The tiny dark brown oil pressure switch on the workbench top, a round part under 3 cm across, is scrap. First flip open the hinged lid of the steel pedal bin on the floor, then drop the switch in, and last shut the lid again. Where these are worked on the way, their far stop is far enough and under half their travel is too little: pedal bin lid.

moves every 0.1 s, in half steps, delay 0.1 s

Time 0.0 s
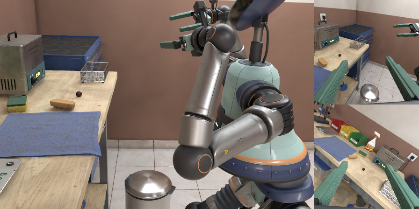C520 R518539595410517461457460581080e603591635 L512541494462520590589479541080e520592408

hold
R489504509498500497500
R472512519493500491500
R451522535488502481500
R435532550483502475500
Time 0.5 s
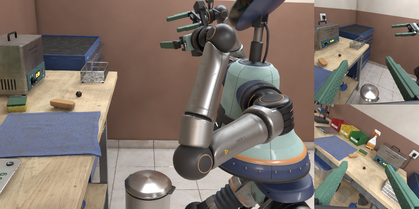C520 R514541597411520460455466583080e602590636 L512541494462520590589479541080e520592408

R429544558480504475500
R431556561479508473500
R439566558480512475500
R448578553480514478500
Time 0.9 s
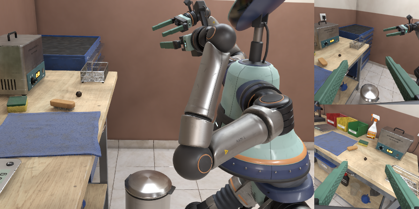C520 R499552610414532459454488588080e599586637 L512541494462520590589479541080e520592408

R457588552478518479500e509498495
R463592547480518480500e509502495
R469596542481520482500e515498493
R474602538482522484500e524498492
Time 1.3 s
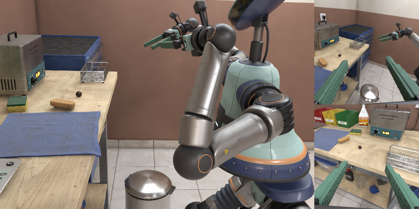C520 R490569620415538463463506593080e600585637 L512541494462520590589479541080e520591408

R482602532483522485500e517498492
R485606529483522485500
R490604526482524486500
R494608522482526486500
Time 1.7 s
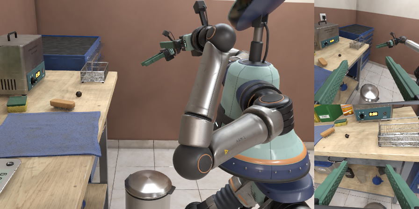C520 R485595628415545473482525595080e604584635 L512541494462520590589479541080e520591408

R499608518483524488500e509492495
R504608515483524491500e506496495
R506606511481526492500e501488502
R511606507483528491500e494480505
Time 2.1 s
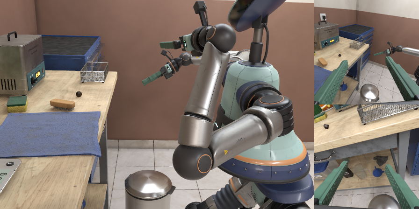C520 R485616631415548481500537593080e607583634 L512541494462520590589479541080e520592408

R514600505483526491500e485476507
R514584502485520494500e475472510
R513576500486518495500
R514580499485522494500
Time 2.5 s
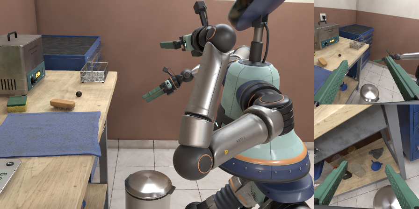C520 R488640632415552491520549585080e604578636 L512541494462520590589479541080e520592408

R520594497482526494500
R529608495481528495500
R535606496482530496500
R535602490479530496500
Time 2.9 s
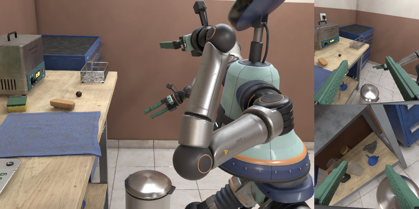C520 R492658631416554498535557574080e590573640 L512541494462520590589479541080e520592408

R537602486479528496500
R539600485479528496500
R541600481478530497500
R543596477479530499500
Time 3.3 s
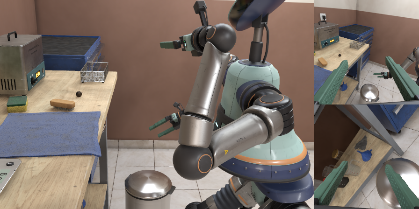C520 R501683627418556509552568551080e575582642 L512541494462520590589479541080e520591408

R546594474479528499500e438578482
R549592472477528500500e459586476
R551590468477528500500e472586471
R553592464476528501500
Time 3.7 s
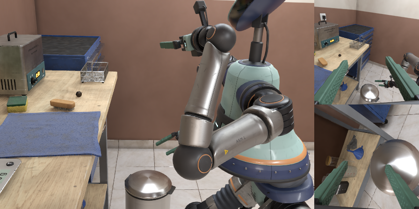C520 R511704621420558516560575527080e561599638 L512541494462520590589479541080e520591408

R553590464476528501500
R553588464476528501500
R553584464476528501500
R551580465476526501500
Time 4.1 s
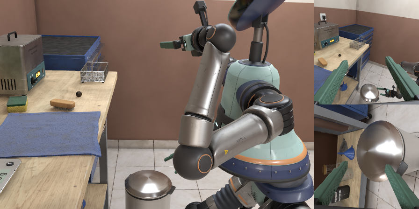C520 R521721614423560520562579503080e558619629 L512541494462520590589479541080e520591408

R544570468478524502500e512564447
R533554474484518502500
R524538482490512500500
R515522491494506499500
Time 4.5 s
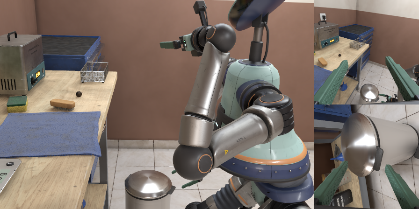C520 R530736607425562523558579480080e562634618 L512541494462520590589479541080e520591408

R506508495497502500500
hold
hold
hold
hold
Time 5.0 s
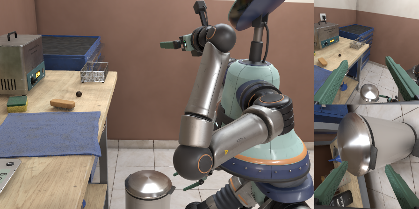C520 R532739606426562524558578476080e563636615 L512541494462520590589479541080e520592408

R482512506
R466526511
R454536513
R454536513
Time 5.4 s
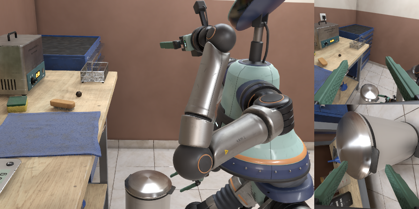C520 R528742607426562524558578476080e562637614 L512541494462520590589479541080e520592408

R454534513
R463524511
R475500507
R484474505500500497500
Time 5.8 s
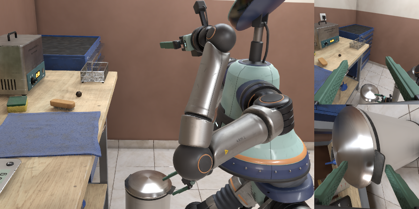C520 R518749610426562524558578476080e560641608 L512541494462520590589479541080e520591408

R488446507501502494500e476452554
R480424510501504494491e473434566
R468408515502504496500
R458400518504506495479
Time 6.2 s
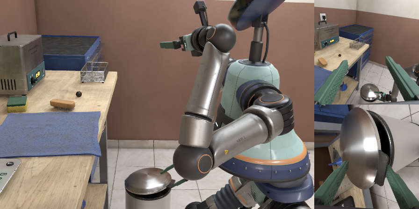C520 R516736611429566525561575475072e556632618 L512541494462520590589479541080e520592408

R450402521502506493500
R448406521502506493476
R440410524504506492500
R434418526503506490488
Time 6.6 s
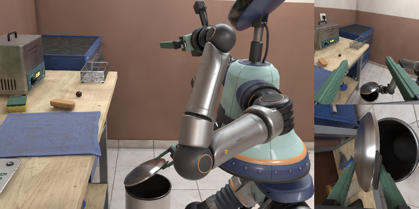C520 R507718615434569529564572473047e554614631 L512541494462520590589479541080e520592408

R428428531503504490500e493442521
R422440533504504492500
R416448535502506493500
R413456538502506493500
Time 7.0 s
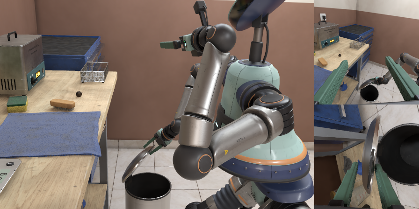C520 R489701622441573534568568472035e553601636 L512541494462520590589479541080e520592408

R408466538504504492500
R407476537503504490504
R421486531501504492500
R434492526502502496500e457500480
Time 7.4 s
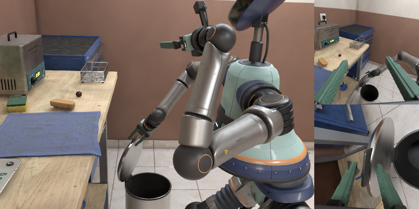C520 R469693631447576537571564470039e547598634 L512541494462520590589479541080e520591408

R450498521502502496500e466500483
R465500514e477502487
R485502507
R495500504
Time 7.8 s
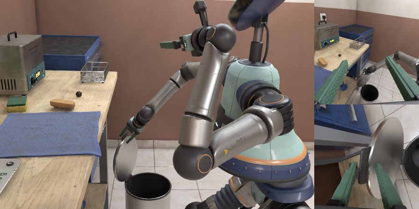C520 R460693635450577539572562470039e540599631 L512541494462520590589479541080e520591408

hold
hold
R513482490502500499506
R524460482502498499510
R530436474503494498500
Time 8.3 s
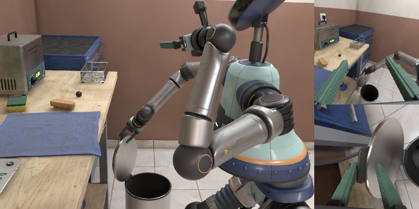C520 R460692634450577539572562470039e540598631 L512541494462520590589479541080e520592408

R534418466508488494500
R528408461513478490500
R521406461515472486500
R516406465516470485500
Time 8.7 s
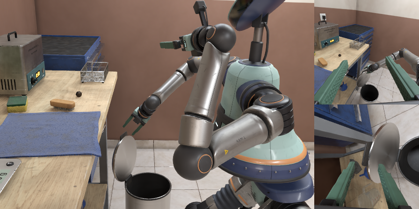C520 R467677628450577539576561478049e549591636 L512541494462520590589479541080e520592408

R516408465517470486500
R516408465517468486500
R516408465516468485500
R514410466516468485500
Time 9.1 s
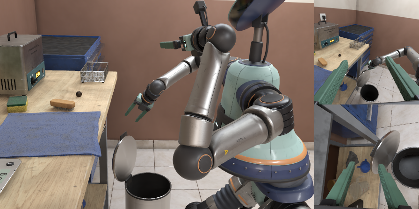C520 R471654619449578537585552507049e555585639 L512541494462520591589479541080e520592408

R511410466517468486500
R506414465517470486500
R499416460517470486500e475478494 Le500500500
R490418455517468486500
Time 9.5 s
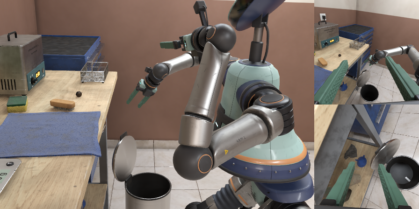C520 R473634611449579534585541533049e556582639 L512541494462520590589479541080e520592408

R480422455517470486500
R465426449516470485500
R453432443516470485500
R441440440516472488500
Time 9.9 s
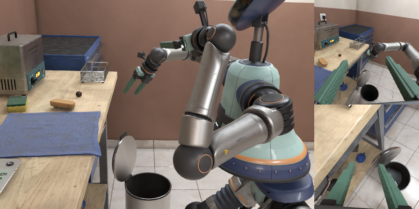C520 R469616600450580533578526557049e545576635 L512541494462520590589479541080e520592408

R429450438514474489500e420462443
R419464441513478490500e425462437
R411472440511480491500e428472430
R410482443509482493500
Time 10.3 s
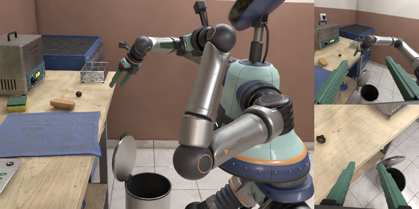C520 R454605587451581532567511573049e527568623 L512541494462520590589479542080e520591408

R409488444509484495500
R418492453506486498500
R428494460505488496500
R445496472503492498500
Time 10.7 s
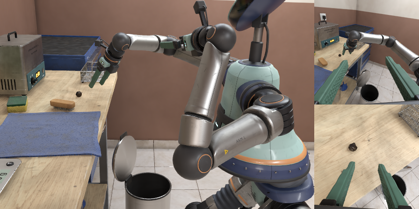C520 R435601575452582531558503582049e513565606 L512541494462520590589479542080e520591408

R461498479503494500500
R481500492
R494500499
hold
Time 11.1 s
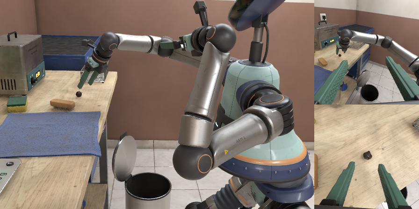C520 R426601570452582531554500584049e509564597 L512541494462520590589479542080e520591408

R500500500500500500500
hold
R498502501
R491512507
R481524515
R475534520
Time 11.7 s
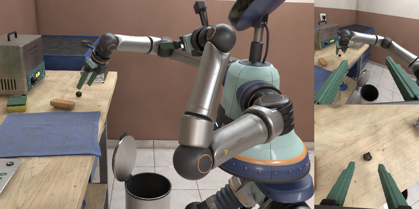C520 R425602571452582531554500584049e509565597 L512541494462520590589479541080e520592408

R473536521
R475532517
R481526512
R487522510
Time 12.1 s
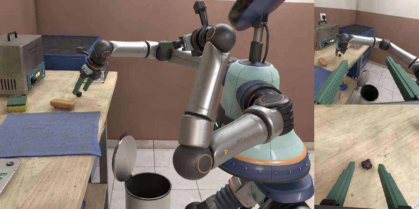C520 R419609575452582531554500584049e507569596 L512541494462520590589479541080e520592408

R489518509
hold
hold
R500500500
